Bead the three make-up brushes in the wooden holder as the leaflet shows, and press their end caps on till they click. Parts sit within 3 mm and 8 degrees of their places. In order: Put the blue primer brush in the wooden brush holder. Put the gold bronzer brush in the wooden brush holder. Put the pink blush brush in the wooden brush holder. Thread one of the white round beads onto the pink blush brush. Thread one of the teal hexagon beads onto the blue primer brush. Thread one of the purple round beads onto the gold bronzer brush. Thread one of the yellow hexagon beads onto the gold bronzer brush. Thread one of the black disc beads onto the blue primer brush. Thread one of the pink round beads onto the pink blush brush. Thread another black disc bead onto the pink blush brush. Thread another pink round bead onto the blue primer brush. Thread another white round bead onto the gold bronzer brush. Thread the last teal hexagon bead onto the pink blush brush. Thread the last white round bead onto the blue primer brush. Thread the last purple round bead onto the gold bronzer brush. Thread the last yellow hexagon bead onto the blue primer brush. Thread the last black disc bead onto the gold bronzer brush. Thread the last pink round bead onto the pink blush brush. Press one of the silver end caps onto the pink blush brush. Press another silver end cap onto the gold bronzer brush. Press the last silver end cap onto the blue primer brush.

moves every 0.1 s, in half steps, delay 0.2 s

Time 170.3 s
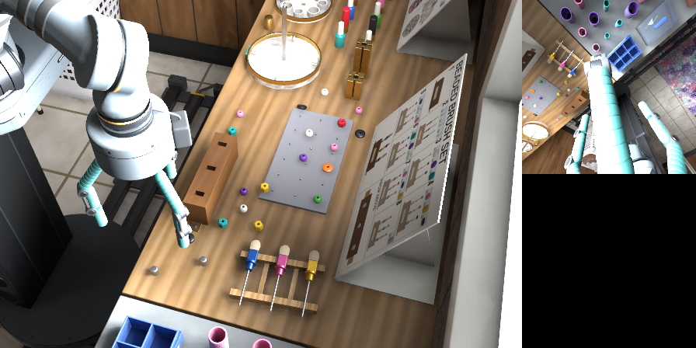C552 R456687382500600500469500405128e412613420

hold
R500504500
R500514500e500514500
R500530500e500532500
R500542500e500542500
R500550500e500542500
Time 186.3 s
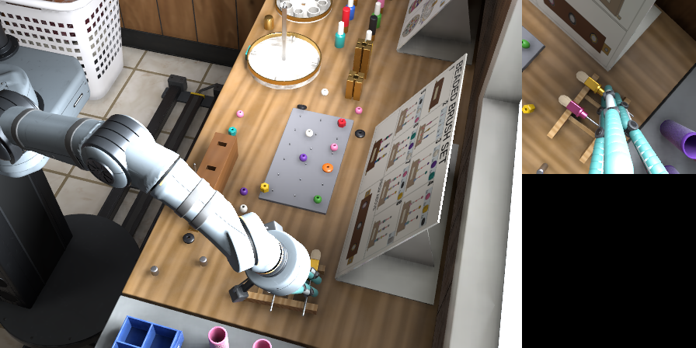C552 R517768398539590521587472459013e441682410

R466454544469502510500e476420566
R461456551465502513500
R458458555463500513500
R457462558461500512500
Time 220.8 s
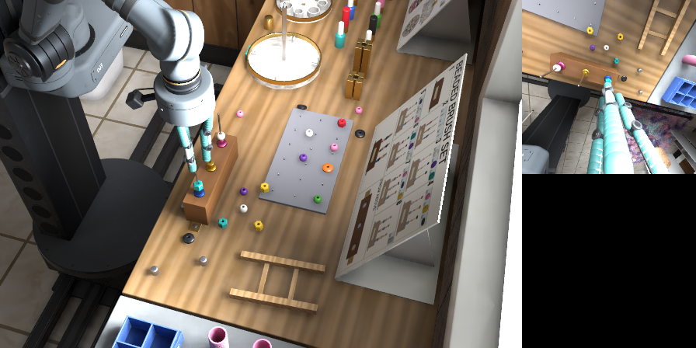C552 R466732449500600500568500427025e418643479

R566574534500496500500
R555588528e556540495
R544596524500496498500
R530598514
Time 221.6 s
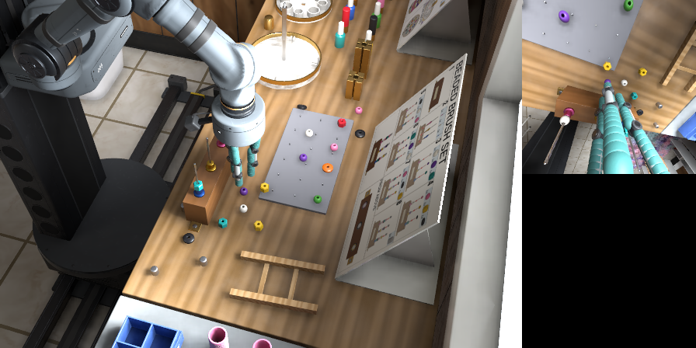C552 R484765458499600500571501429025e441659477

hold
R500500500
hold
hold
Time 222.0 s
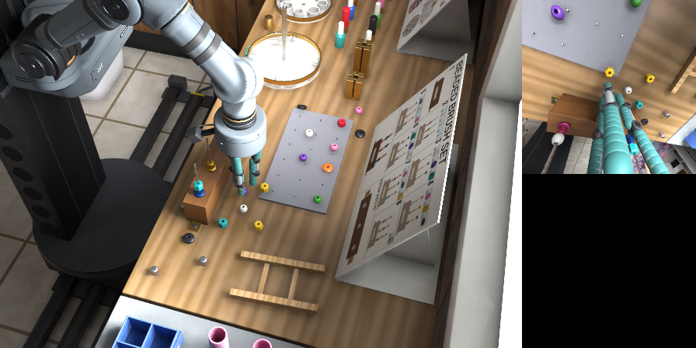C552 R485769458500600500571500430025e441660476

hold
R500514498
R498526498
R498530498
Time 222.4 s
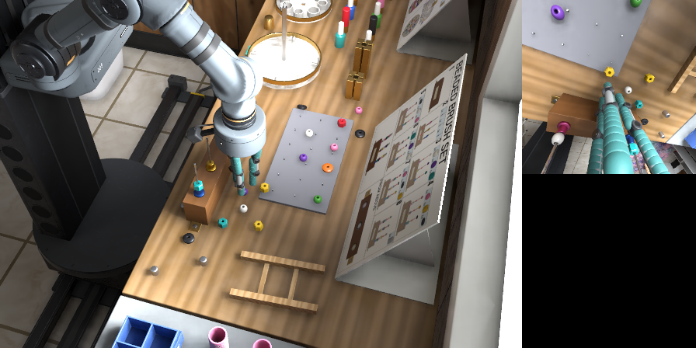C552 R485771458500600500571500430025e442660476

R500526500
R502514500
hold
R500500500
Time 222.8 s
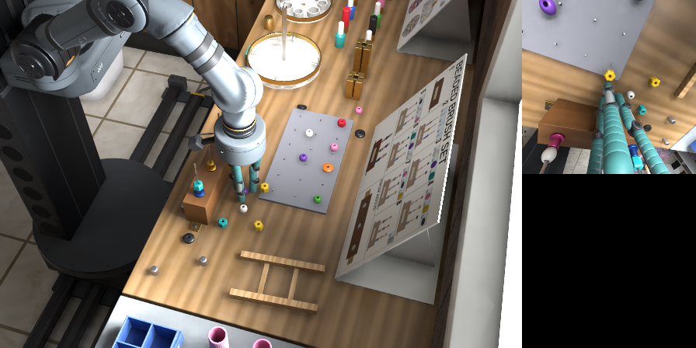C552 R484775458500600500571500430025e443663475

R500500500500500500488
hold
R500500500
hold
R500498500
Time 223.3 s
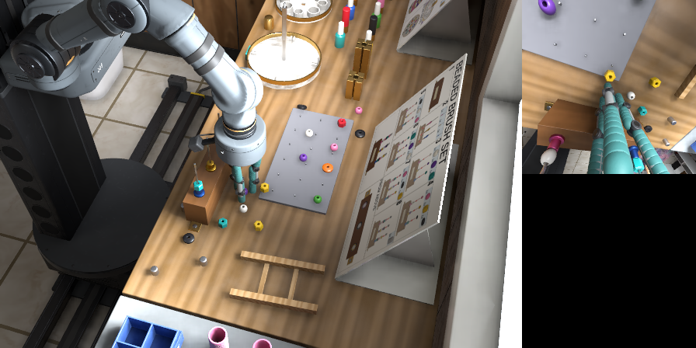C552 R485775458500600500571500430017e443663475

R500484500
R500464500
R493438503
R487416503
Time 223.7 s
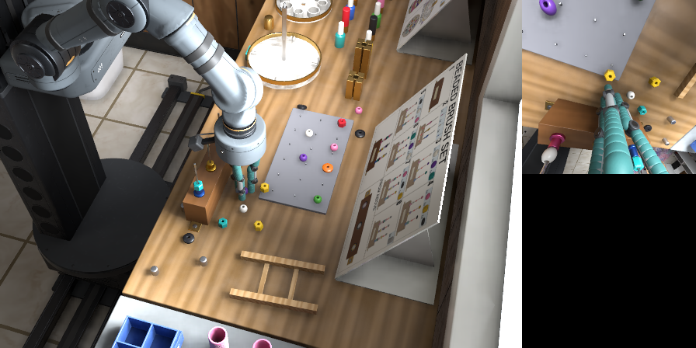C552 R485772458500600500571500430016e442661476

R482406507
R480402508
R476400507
R474400507
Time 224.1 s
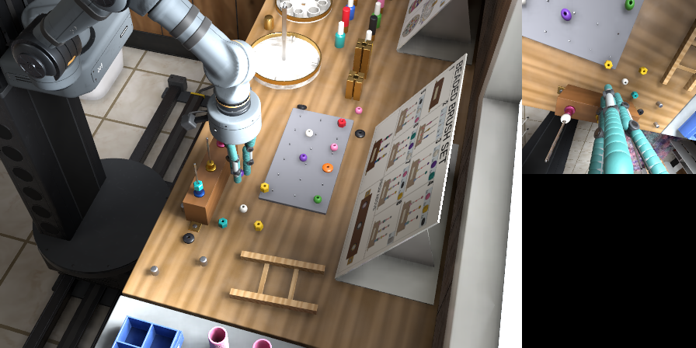C552 R481752459501600499571499430016e433650480

R474402509
R472402508e456476515
R469404510
R467412510
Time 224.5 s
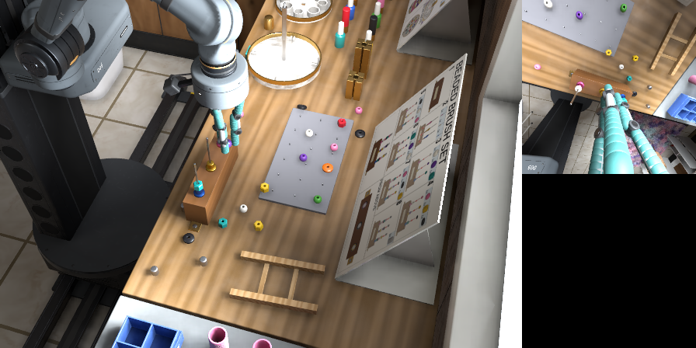C552 R476733461501600499571499430016e422643484

R471432510
R474458509502500502500
R480500506
R489540502
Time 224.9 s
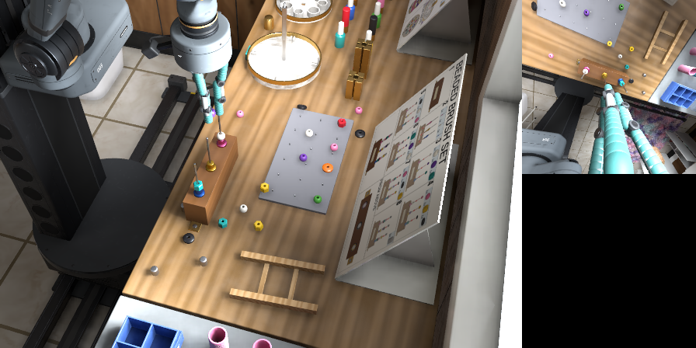C552 R470716463501600499571499430016e415639487

R498568500
R500578500
R500562502
R500540502
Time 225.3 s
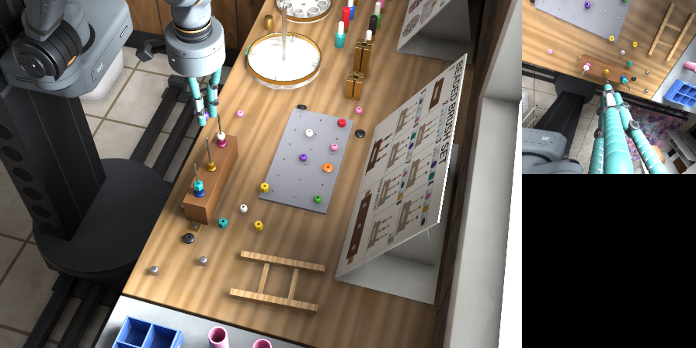C552 R468728463499600500571501430016e416640486

R500520500
hold
hold
hold
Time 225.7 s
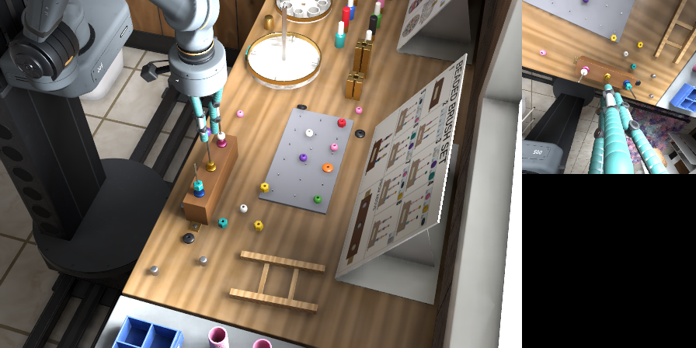C552 R468733463500600500571500430016e416641485

hold
R498506500
R498512498
R498516498
R500520500
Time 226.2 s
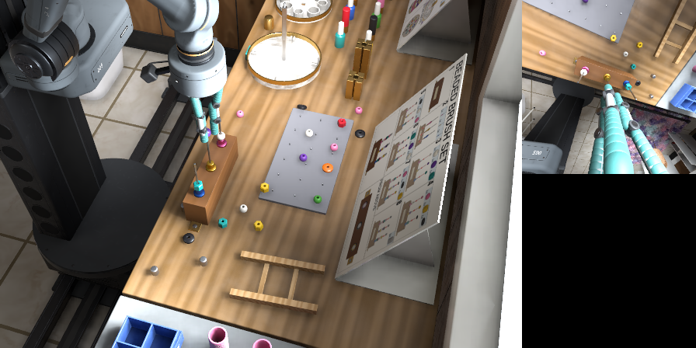C552 R467734463500600500571500430016e417641485

R500534502
R500546502
R500554500
R500556498
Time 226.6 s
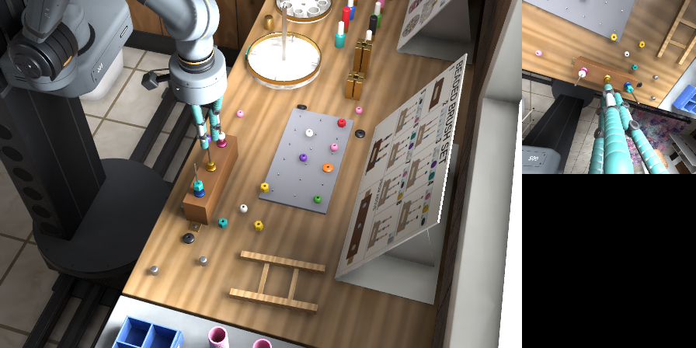C552 R467742463500600500571500430016e419642484

R500550498
R500542500
R500526502
R500510500500500500510
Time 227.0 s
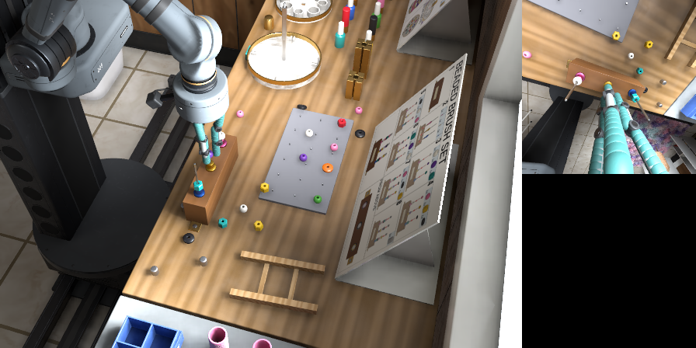C552 R467753463500600500571501430016e423646482

R498502500500500500509
hold
hold
hold
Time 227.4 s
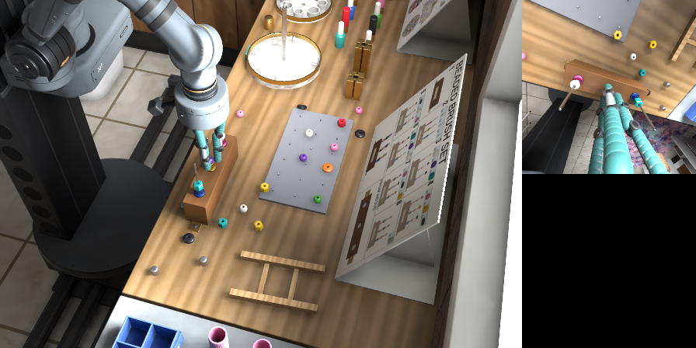C552 R467754463500600500571500430025e423646481

hold
R500482500
R500460500
R502434500
R502418500500500500503
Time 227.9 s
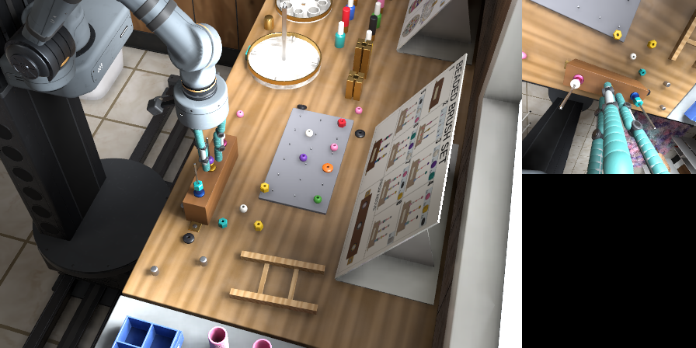C552 R467750463500600500571500430025e422644482

R500424500500502500500
R502442500500506500500
R511464498500516502500
R521482496500526502500
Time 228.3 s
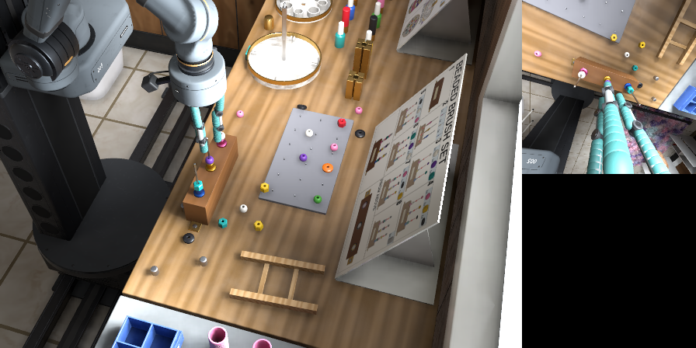C552 R467736463501600500570499429028e416640485

R529500496500532502500
R531512496500536500500e531518490
R534518495500538500500
R532522494500538500500
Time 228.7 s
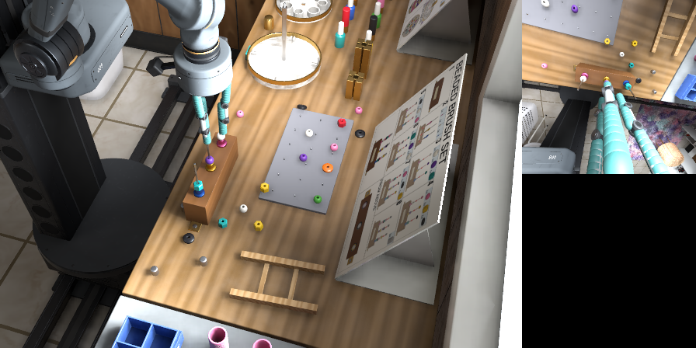C552 R473733462500600500552500414028e421642484

R531526496500538500500
R531528496500538498500
R529528496498536498500
R528528494498536498500
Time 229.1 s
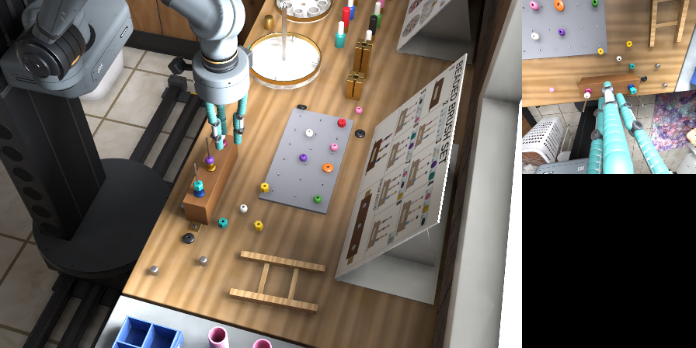C552 R479738462499600500528501404028e429646483

R527530496500538500500
R527532496500538500500
R527534496498536498500
R525534497498536498500
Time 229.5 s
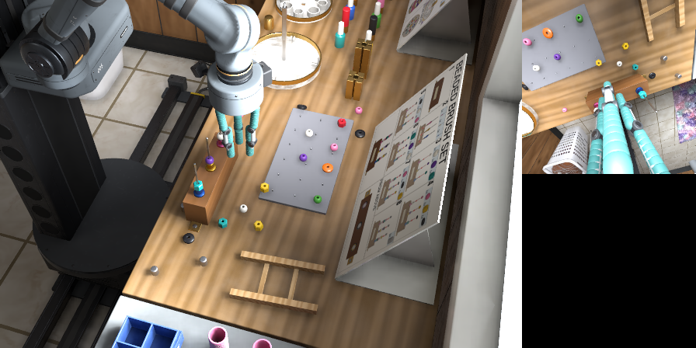C552 R485744460499600500500500400028e436650481

R523536497500538500500
R523538497500538500500
R523542497500538498500
R521542496498536498500
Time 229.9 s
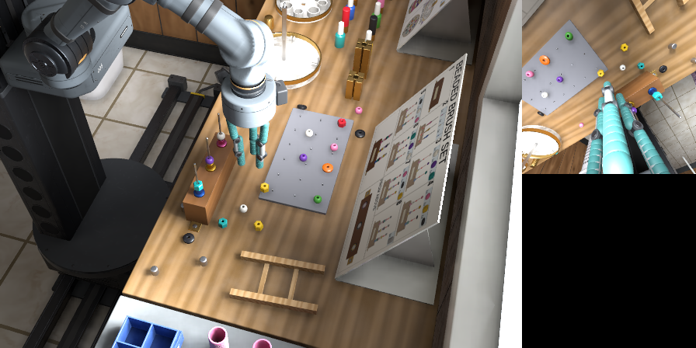C552 R491752460499600500472500404028e443655480

R519542496498534500500
R515542497500530500500
R508538500500518498500
R502530500498508498500
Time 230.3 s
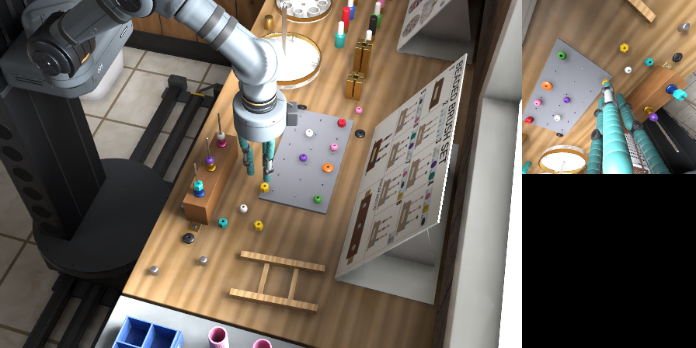C552 R495762459499600500447500415028e449660478

R500518500
hold
hold
hold
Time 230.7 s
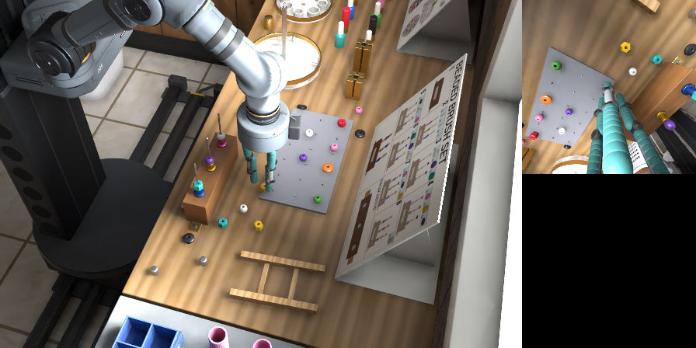C552 R496767459500600500442500419028e450662478

hold
hold
R498512500
R498524500
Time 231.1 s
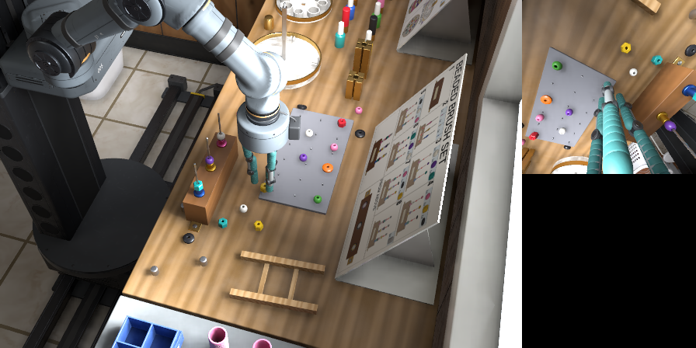C552 R496767459500600500442500419028e450662478

R498530498
R500526500
R500514500
hold
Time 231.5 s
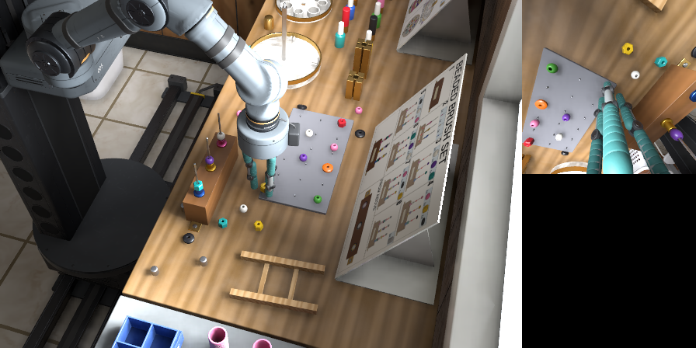C552 R496773459500600500442500419028e451665477

hold
R500500500500500500485
hold
hold
hold
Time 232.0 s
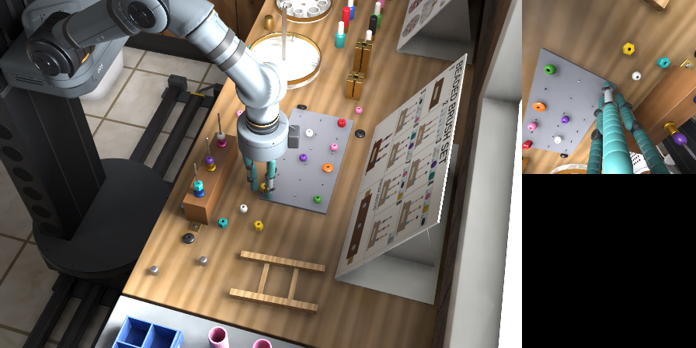C552 R496773459500600500442500419020e451665477

hold
hold
R500498500
R500482500
R498462502
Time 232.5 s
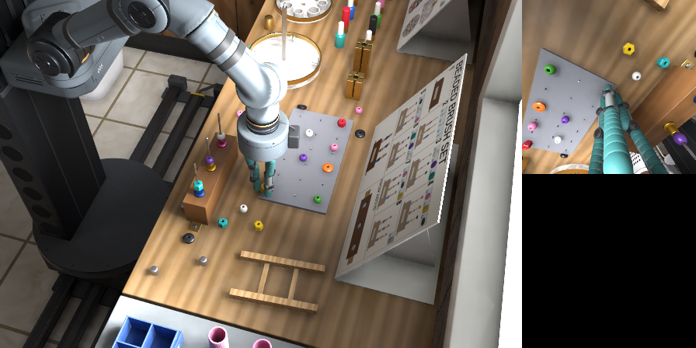C552 R496773459500600500442500419017e451665477

R489436502500494500500e470472506
R481416504500490500500
R466406505502486500500
R456406507502484502500
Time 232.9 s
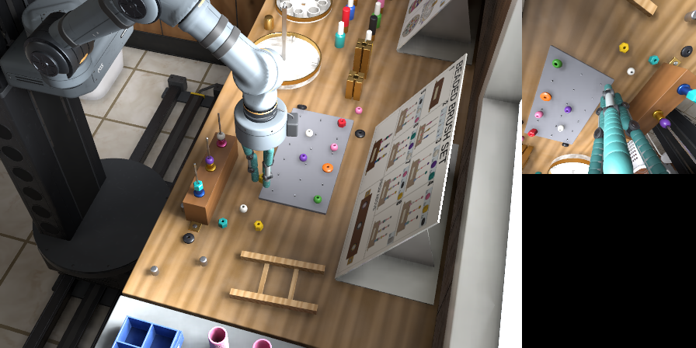C552 R494760459501600499445500416017e445658479

R447408509502482502500
R441412510502482502500
R432420510502480502500
R430430512499480504500
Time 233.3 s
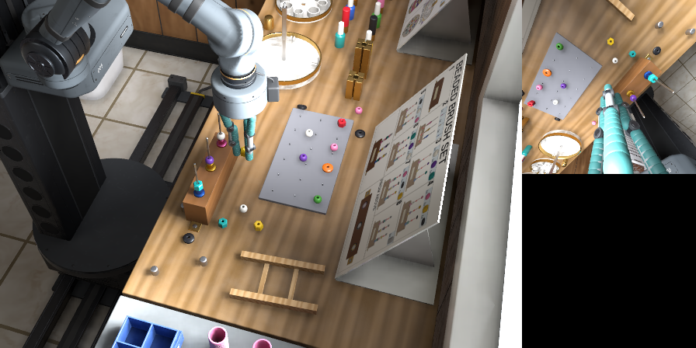C552 R483740461502600500456500410017e431646482

R436454511499484504500
R447482509502488502500
R468510506502492502500
R487524501502496502500
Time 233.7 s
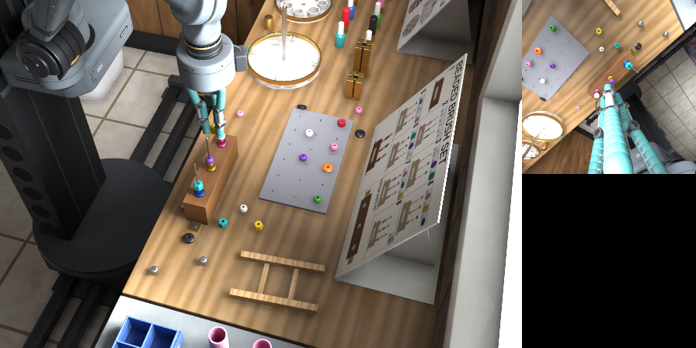C552 R469730463501600499468500405017e417640486

R498520500
hold
hold
hold
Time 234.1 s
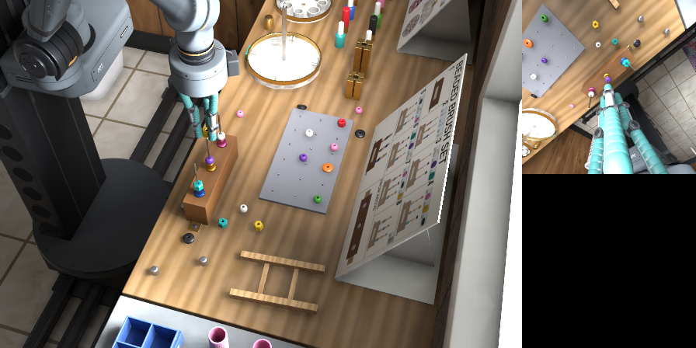C552 R468733463500600500470500405017e417640486

R498506498
R498514498
R498520498
R500526500
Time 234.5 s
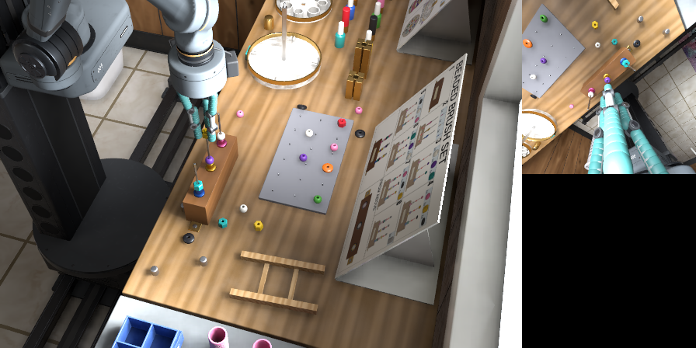C552 R467735463500600500470500405017e417640485

R498542500
R500554500
R500554500
R500546500
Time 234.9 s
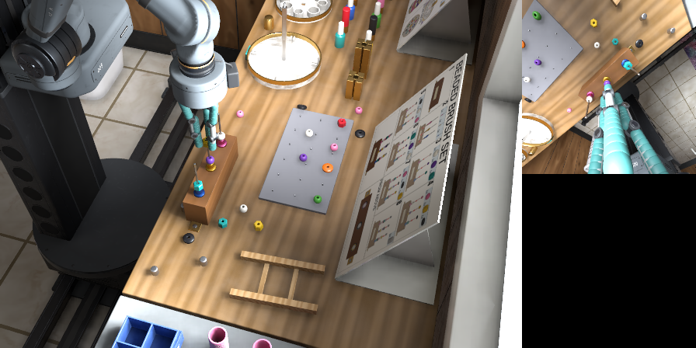C552 R467745463500600500470500405017e420642484

R500530500
R500514500500500500510
R500502500500500500508
hold
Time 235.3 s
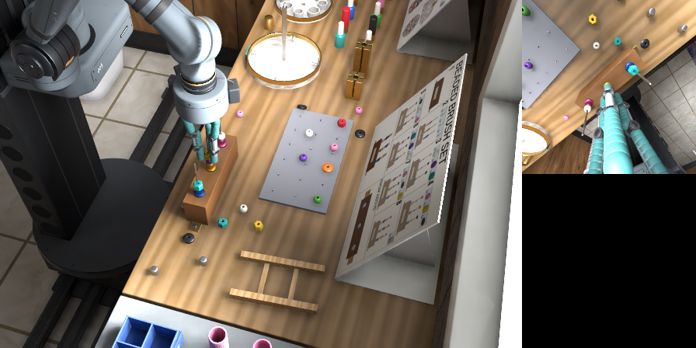C552 R467751463500600500469500405017e423644482

R500500500
hold
hold
hold
R500482500
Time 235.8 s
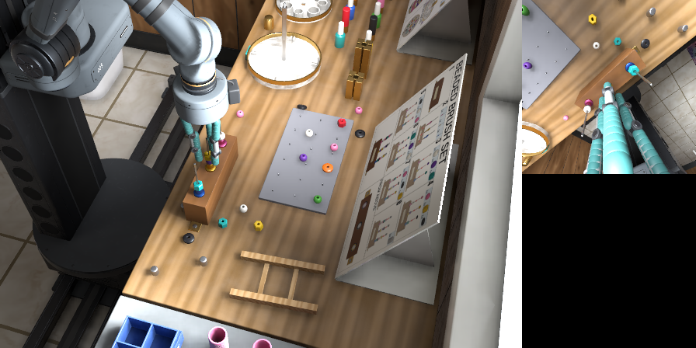C552 R467751463500600500470500405025e423644482

R500460500
R500432500
R498416498500502500507
R498416491500512500500
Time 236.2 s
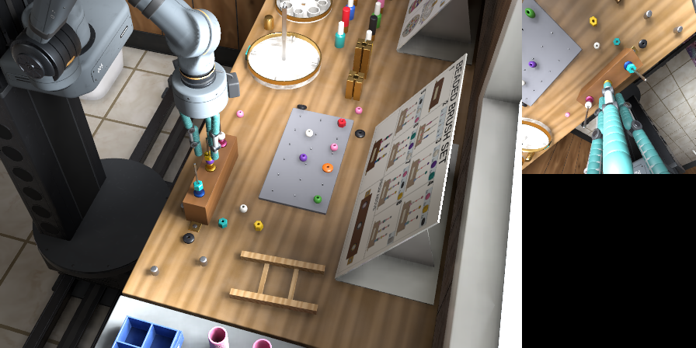C552 R467742463500600500470500405025e419642484

R495428485500522502500
R491448474500530502500
R489468463500536500500
R487486454500538500500e496508479
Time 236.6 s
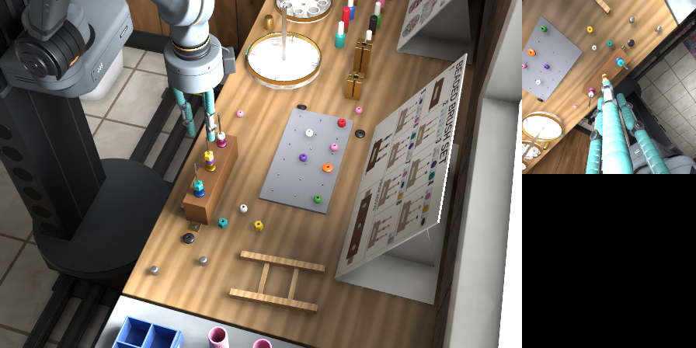C552 R466726459501600500453500412032e415639486

R486500452502538502500
R483510454500538502500
R485518454500538500500
R485524456500536500500
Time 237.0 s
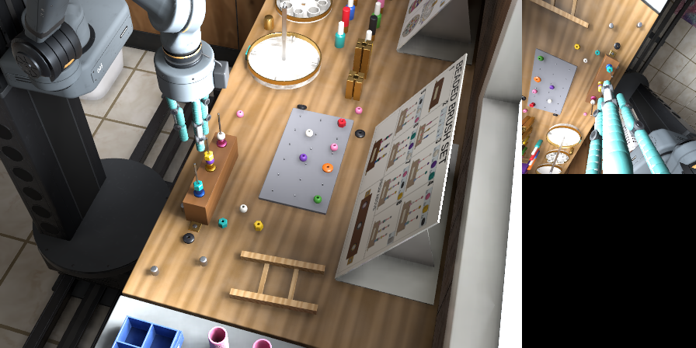C552 R463725450500600500432500426032e415641481

R487528456498536500500
R488534461498536500500
R487538463498538500500
R487542463500538500500
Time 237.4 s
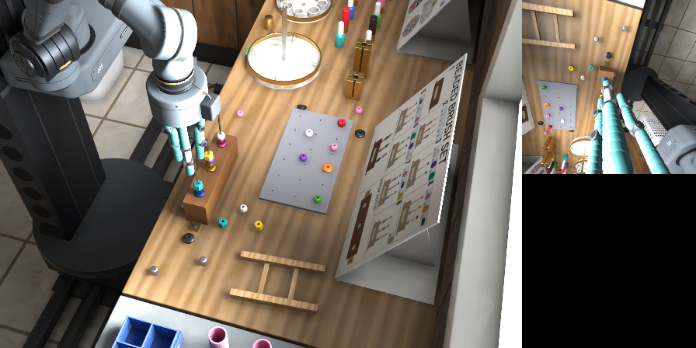C552 R460732441500600500415500448032e416643476

R489546463500536500500
R491552465498536500500
R492560472498536500500
R492572480498534498500
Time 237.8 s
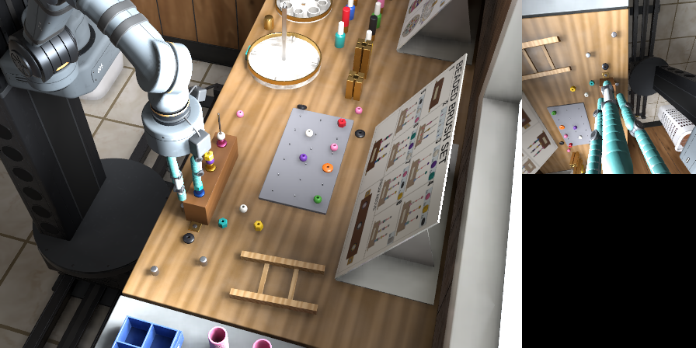C552 R458742433499600500403499474032e418646470

R495584485498528500500
R498592491498516500500
R500590498
R500568500
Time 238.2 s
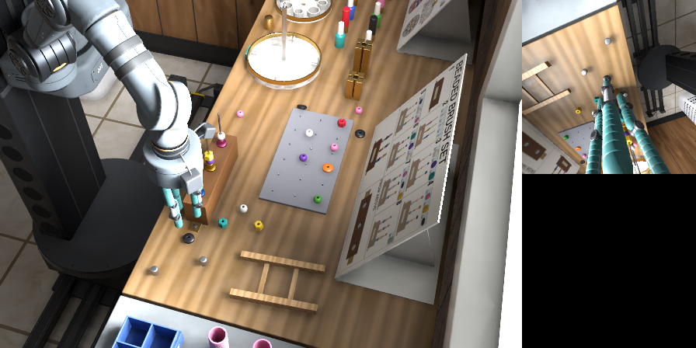C552 R456763429499600500400499495032e422653463

R500544500e505524487
R500520500
hold
hold
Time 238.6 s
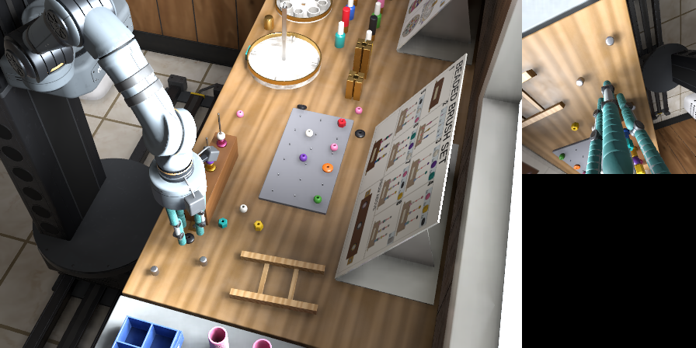C552 R456771429500600500400500494032e425658460

hold
R498510502
R498520502
R500522500
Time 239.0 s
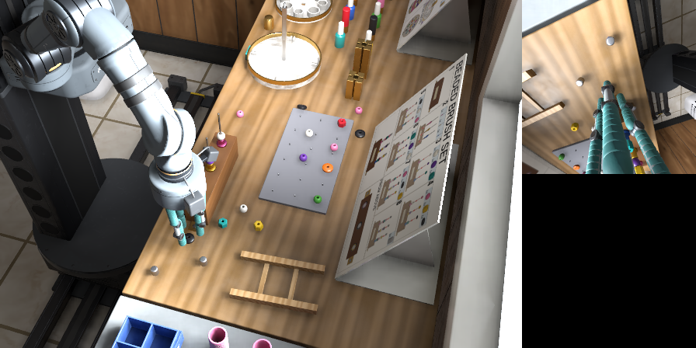C552 R456772429500600500400500494032e425658460

R500518500
R500510500
R500504500
hold
